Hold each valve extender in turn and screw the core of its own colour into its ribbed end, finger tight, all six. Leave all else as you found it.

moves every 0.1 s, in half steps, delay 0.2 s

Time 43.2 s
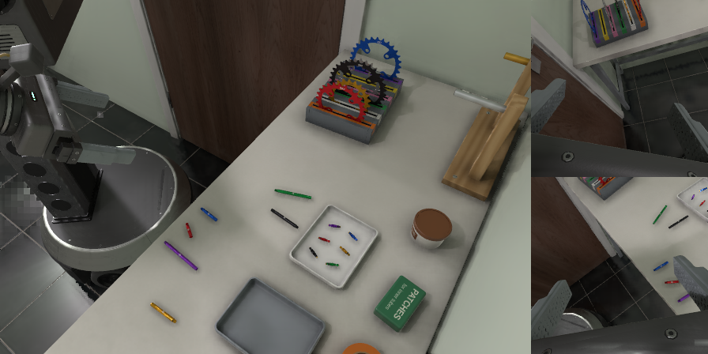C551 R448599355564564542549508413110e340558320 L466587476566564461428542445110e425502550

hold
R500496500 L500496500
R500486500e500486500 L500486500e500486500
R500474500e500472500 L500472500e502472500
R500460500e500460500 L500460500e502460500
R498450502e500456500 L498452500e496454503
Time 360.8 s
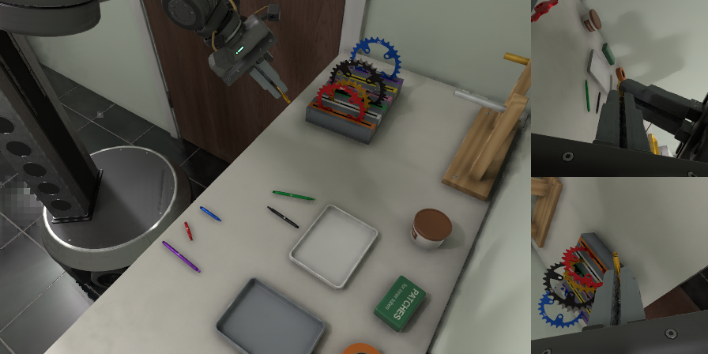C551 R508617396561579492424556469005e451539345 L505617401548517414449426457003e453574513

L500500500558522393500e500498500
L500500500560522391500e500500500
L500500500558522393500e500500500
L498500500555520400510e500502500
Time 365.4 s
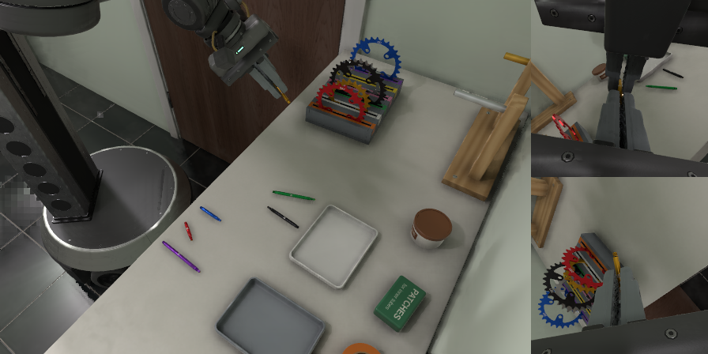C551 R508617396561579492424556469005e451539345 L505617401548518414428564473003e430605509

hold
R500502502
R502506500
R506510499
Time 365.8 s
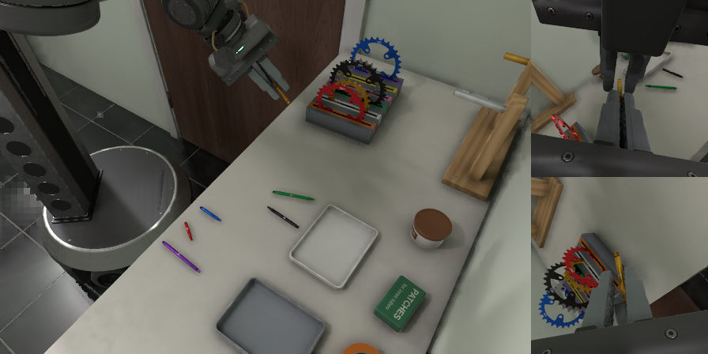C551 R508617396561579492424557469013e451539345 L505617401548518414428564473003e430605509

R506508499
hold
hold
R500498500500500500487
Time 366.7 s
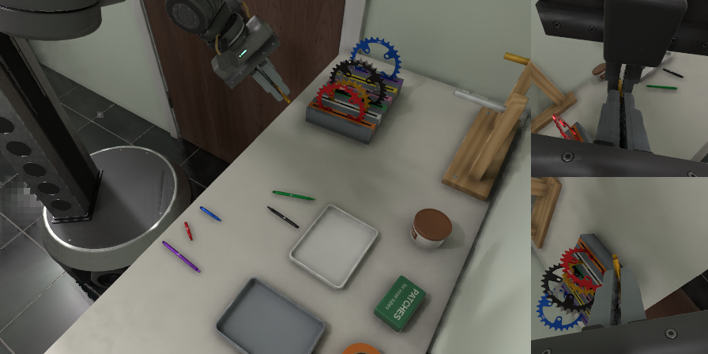C551 R509619395561579492424556469005e451540345 L505617401548518414428564473003e430605509

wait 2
L498498500523508459500e521488517
L498498500547518415500
L500498500556522395500
L500500500558522393500e544462524
L498500498556522395500
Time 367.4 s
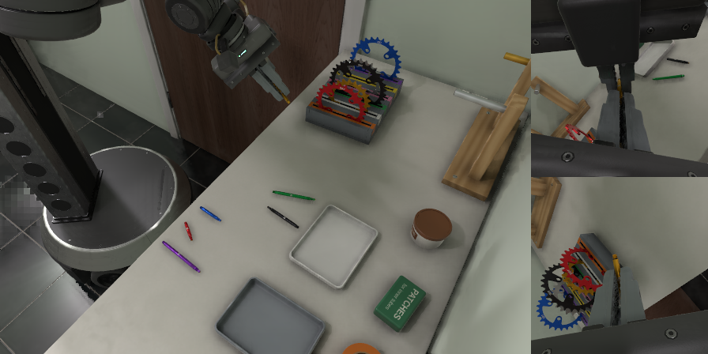C551 R509619395561579492424556469005e451540345 L505617401548518414458590495003e436602513

L498500498558522395500
L498500498558522395500e538452511
L498500500558522395500
L498500500558522395500
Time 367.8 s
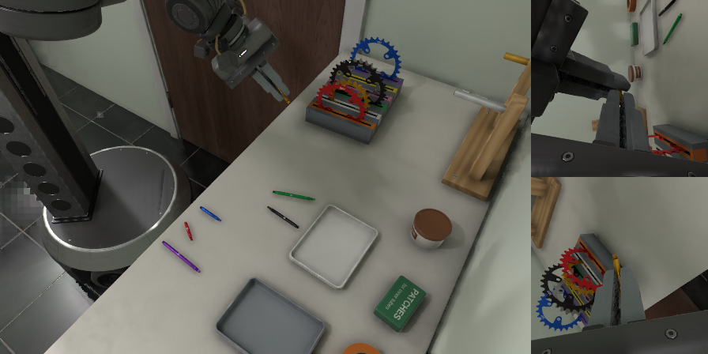C551 R509619395561579492424556469005e451540345 L505617401549517414523592531003e442596516

L498500500558522395500e532446496
L498500498558522395500
L500500498558522395500
L498502498558520395500e521446479
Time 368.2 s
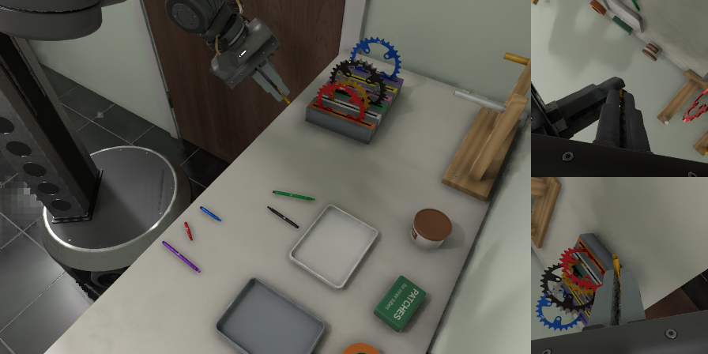C551 R509619396561579492424556468005e451540345 L505617401548517414580531551003e449585517

L498500500556520395500e516456482
L500500500558522395500e507480491
R500498500 L500500500558522395500e502496498
L498500500558520395500e500498500
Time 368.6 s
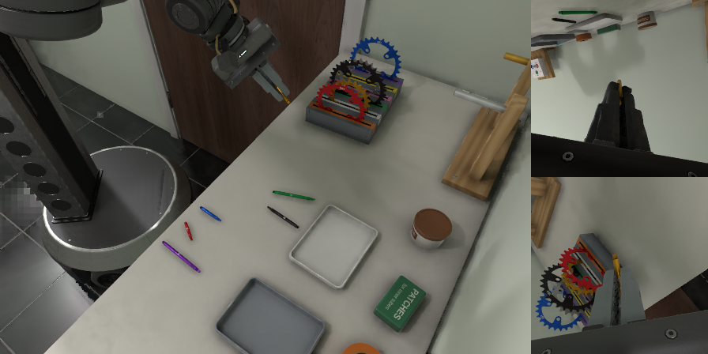C551 R509619395561579492424556468005e451540345 L505617401548517414578448534003e453575513

L500500500556520393500e500500498
L500500500558522393500e500500500
L500500500558522393500e500500500
L500500500558520393500e500496500
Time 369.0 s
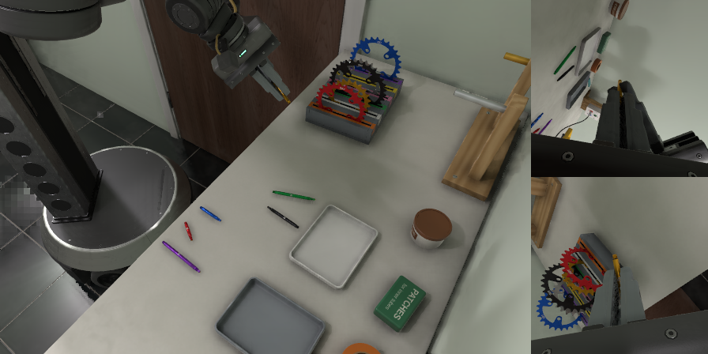C551 R509619395561579492424556469005e451540345 L505617401548517414520402492003e453574513

L498500500558520393500e500500500
L500500500558522393500e500498500
L500498500558522393500e500500500
L500500500558522393500e500500500
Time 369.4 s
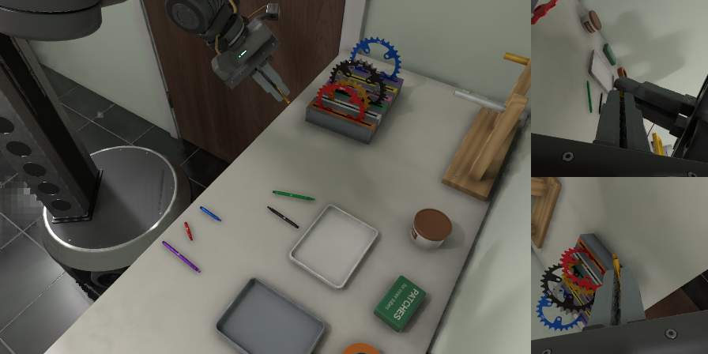C551 R509619395561579492424556469005e451540345 L505617401548518414447428455003e453574513

L498500500558522393500e500502500
L498500500558522393500e500500500
L498500500558522393500e500502500
L498500500558522393500e503488494
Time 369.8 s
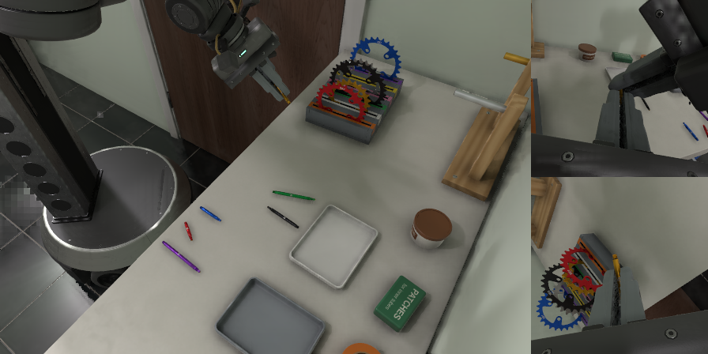C551 R509619395561579492424556469005e451540345 L505617401548518414412506452003e453574513

L500500500558522393500
L500500498558522393500e505466479
L498500498555520402500
L498500500536514437500
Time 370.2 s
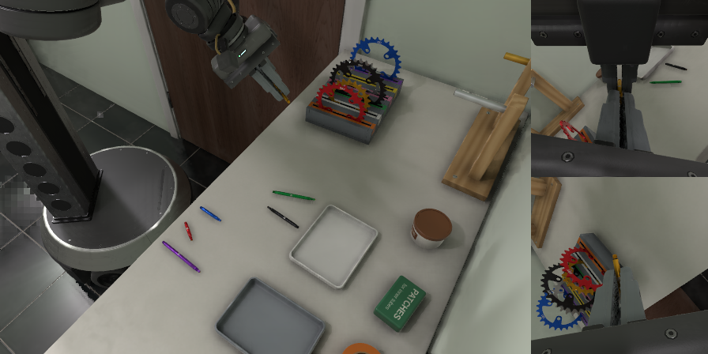C551 R509619395561579492424556469005e451540345 L505617401549517414443580484003e454571511

L498500500513506476500
hold
hold
L500500500500500500517
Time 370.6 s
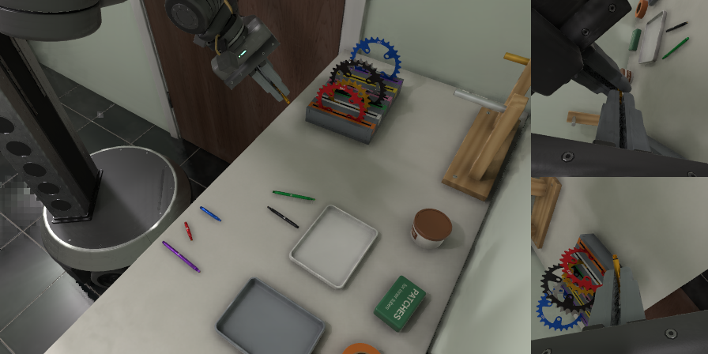C551 R509619395561579492424556469005e451540345 L505617401549517414486598512003e455566508

hold
hold
hold
R500500498
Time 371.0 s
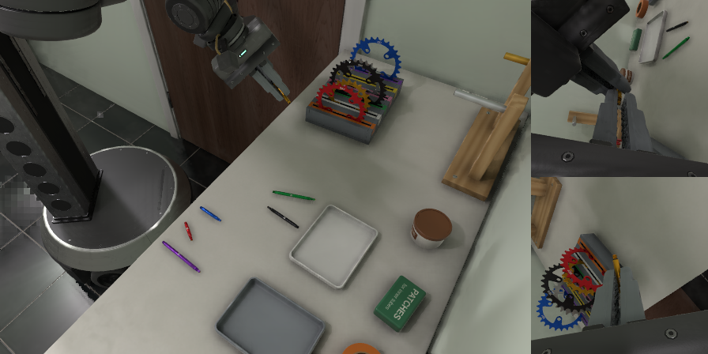C551 R509619395561579492424557469005e451540345 L505617401549517414486598512014e454566508

R502504482
R501506462
R492510441
R478514424498498500500
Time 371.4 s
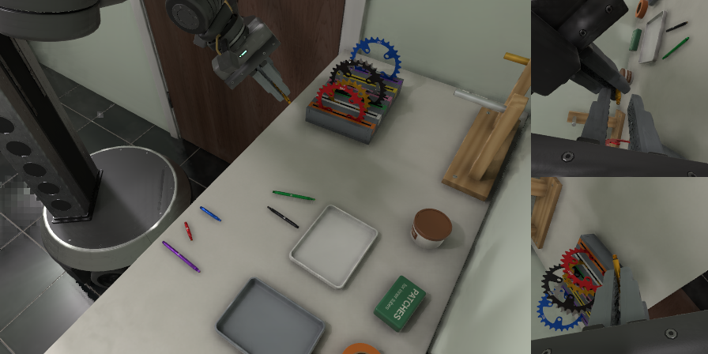C551 R509619393561579492424556469005e448541342 L505617401549517414486598511020e455566508

R463518406490492501500
R451518394480488505500
R442520389473482508500e415498437
R437520390469478510500e412496445
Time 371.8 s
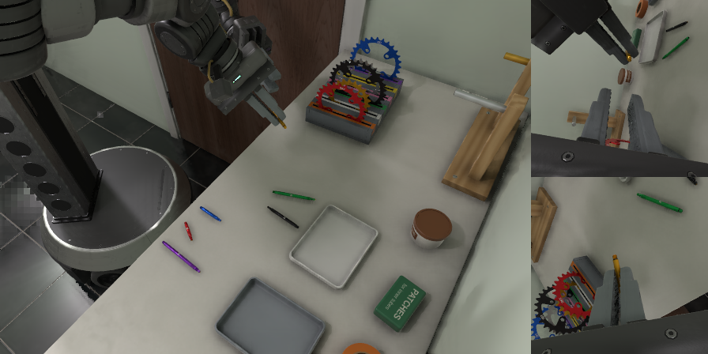C551 R506622379561579491424555465005e438543332 L505617401549517414486598512020e455566508

R435522390467476513500e411498452
R433524390464476515500
R431526392464476515500
R429528393464476515500
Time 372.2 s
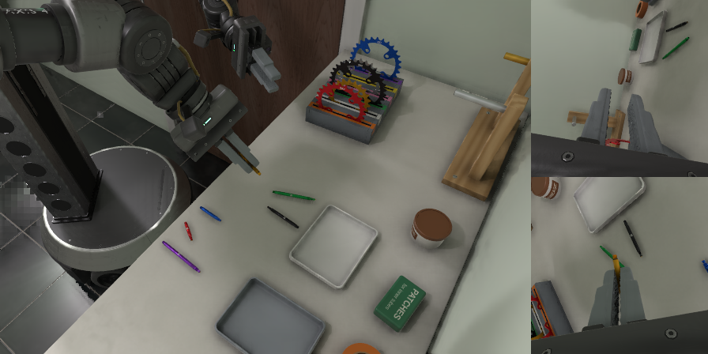C551 R493626355557580483427540444005e420543320 L505617401549517414486598512020e455566508

R427530393466476517500
R429532397470478516500
R430538399476480513500
R432540404481484511500
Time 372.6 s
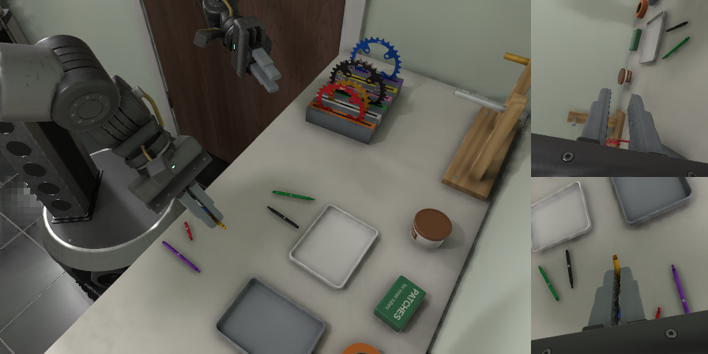C551 R477633330552580471437513423005e398544312 L505617401549517414486598512020e455566508

R440542417
R451544434
R468542458498500500500
R483538476
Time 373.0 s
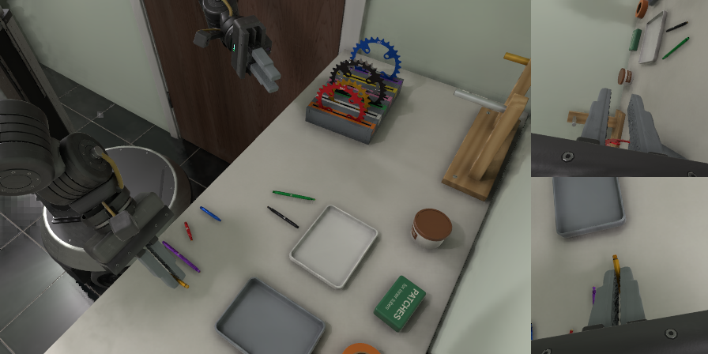C551 R465640313550580467444500417005e387544311 L505617401549517414486598512020e455566508

R495526493
R498512498500500500510
R498504500500500500508
hold
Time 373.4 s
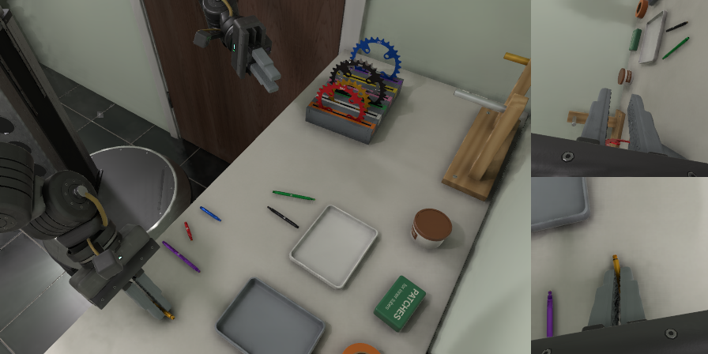C551 R461648307549580466444500417005e387544311 L505617401549517414486598512020e455566508

hold
hold
hold
R499474506 L483490508500500500540
R498446514 L468478516500500500540
